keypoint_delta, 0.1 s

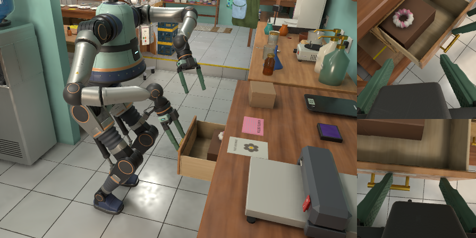R 31 651 983, 46 88 -12, -26 1 -97, 80. L 93 516 1202, 32 77 -56, -87 0 -49, 80. Camera 746, 2 49 87, 100 -4 0

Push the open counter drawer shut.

R539509490525484497523483488 L500500500
